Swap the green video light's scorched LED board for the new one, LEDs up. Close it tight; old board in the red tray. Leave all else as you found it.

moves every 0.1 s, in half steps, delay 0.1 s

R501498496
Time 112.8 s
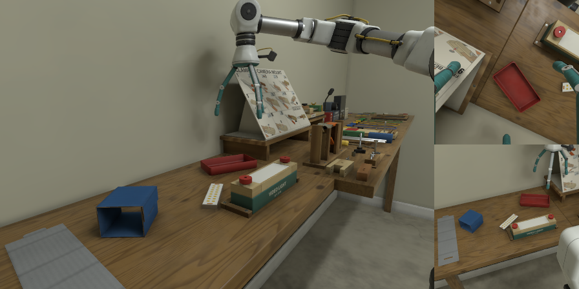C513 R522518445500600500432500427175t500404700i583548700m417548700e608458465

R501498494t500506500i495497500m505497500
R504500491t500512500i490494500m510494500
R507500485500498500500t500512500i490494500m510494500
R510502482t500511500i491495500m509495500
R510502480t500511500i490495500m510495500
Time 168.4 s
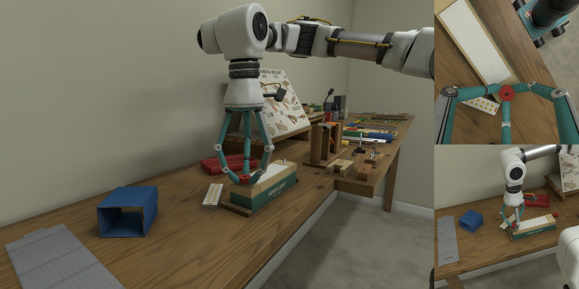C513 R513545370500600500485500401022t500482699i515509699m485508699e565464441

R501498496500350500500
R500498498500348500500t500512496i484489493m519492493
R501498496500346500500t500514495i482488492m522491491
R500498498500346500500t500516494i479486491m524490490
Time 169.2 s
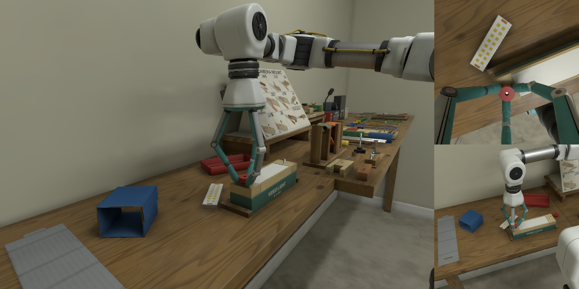C513 R513545370500600499600500503021t500483698i515509699m486508699e563473443

R500496498502346500500t500510498i485489494m518494494
R501498496502346500500t500511497i484488493m520493493
R501496496500346500500
R501498496500346500500t500511497i485490494m518494494
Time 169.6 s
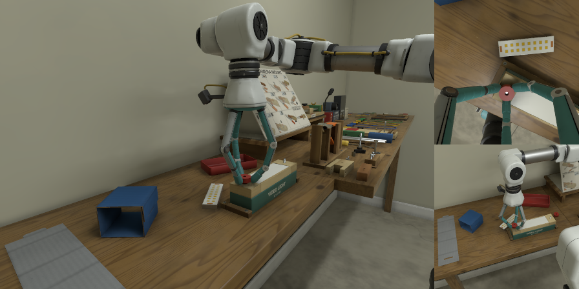C513 R513545370500600500560500580021t500482699i515508699m486508699e563476443

R498498498500348500500t500512496i483489493m519493493
R498498498500348502500i482489493m520492493
R499496496500346500500t500513496i481488492m522492492
R498496498500346500500t500514495i480487491m523491491
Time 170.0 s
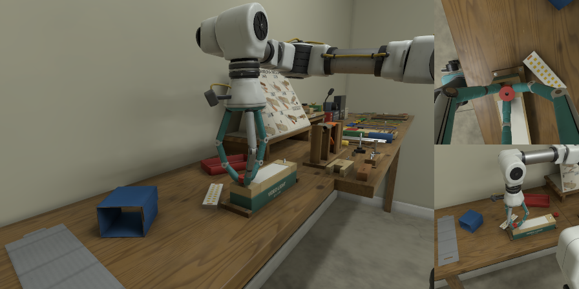C513 R513545370500600500476500597021t500483698i515509699m486508699e562479443

R499498496500346500500t500516494i477486490m526490489e500508502
R499498496500346500500
R499496496500346500500t500508498i488493496m513495496
R499496496500346500500t500499500i500499500m500500501
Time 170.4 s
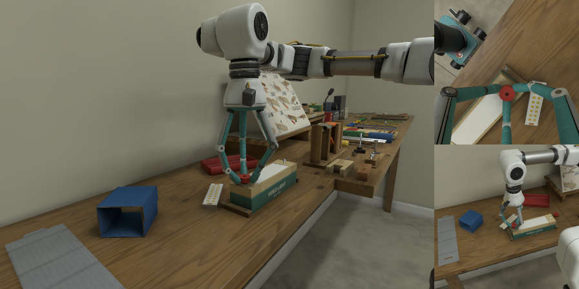C513 R513545370500600500409500542021t500483698i515509699m486508699e562481443

R499496496500374500500t500499500i501500500m499501500
R501498496500422500500t500499500i502500500m499501500
R501498496500492500500t500499500i502501500m499502499
R501498496500562500500t500497500i502501500
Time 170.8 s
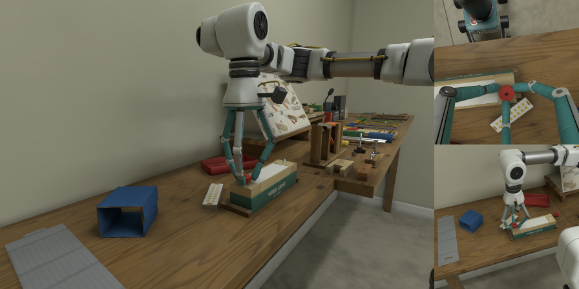C513 R513545370500600500402500479026t500481699i517509699m483509700e562483443

R501498496500614500500t500497500i503502500m499502499
R500498498500642500500
R500500498500650500500m497502500
R500500498500652500500t500499500i501501500
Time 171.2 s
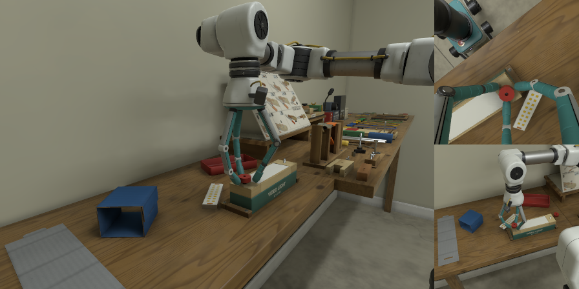C513 R513545370500600500408500540031t500478699i520511699m481511699e562482443

R500498498500654500500t500498501e504484501
R501498496500654500500
R501498496500654500500
R501500496500652500500i501500500
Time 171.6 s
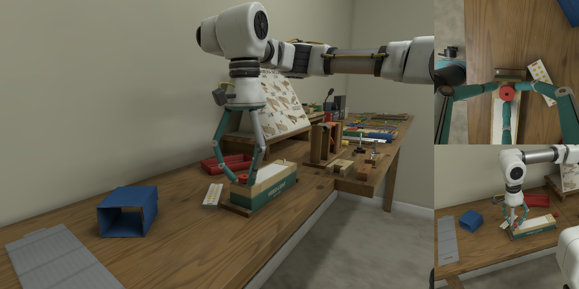C513 R513545370500600500473500596035t500476699i520512699m480512699e562479443

R500498498500652500500
R500498498500654500500
R500498498500654500500
R500498498500654500500e506478501
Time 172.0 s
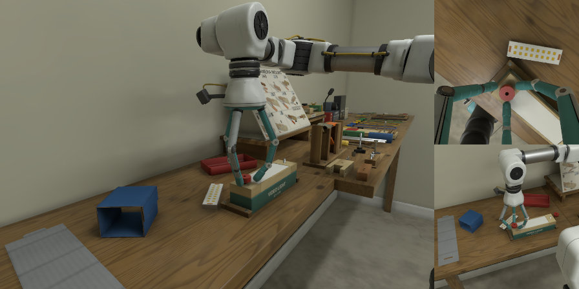C513 R513545370500600500558500581035t500476700i521512699m480512699e563477443

R500498498500652500500
R500498498500654500500
R501500496500654500500
R499498496500654500500
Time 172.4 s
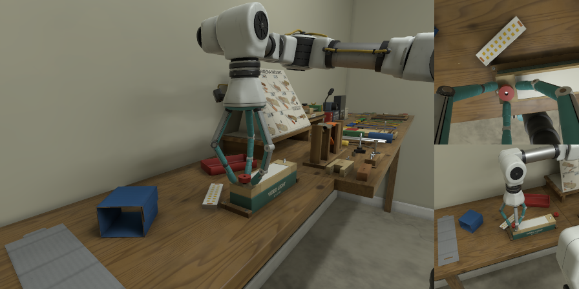C513 R513545370500600500600500506035t500476700i521512699m480512699e563473443

R499498496500652500500
R498498498500652500500
R500498498500652500500
R500498498500654498500e505474497
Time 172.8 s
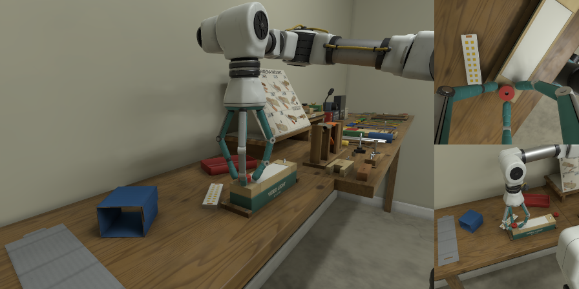C513 R512545370500600500568500427035t500476700i521512699m480512699e564470442

R501498496500654500500t500505500i496498500m503498500
R500498498500654500500
R501500496500626500500t500505500m503498501
R500498498500580500500t500501500i496498501m503498501
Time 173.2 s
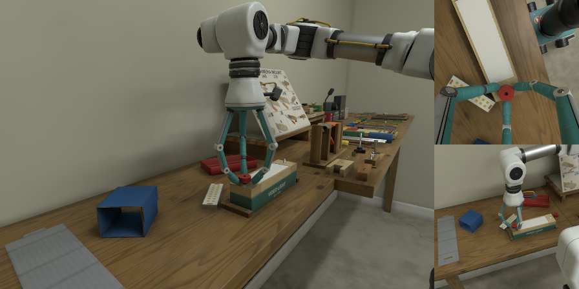C513 R513545370500600500486500401028t500480700i518510699m482510699e564465442

Rt500499500i496498500m504498500
Rt500501500i499500500m501499500
Rt500509497i491495496m509494496
Rt500516495i482490493m518489493
